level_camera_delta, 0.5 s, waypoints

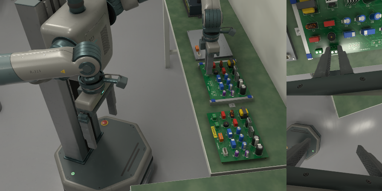R -177 773 683, 0 100 0, -37 0 -93, 128. L 220 987 1184, 0 100 0, 9 0 -100, 19. Base. Camera 1039, -5 69 72, 100 7 0

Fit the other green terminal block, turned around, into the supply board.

R500500500500500500500 L500506500500500500481 B500500500
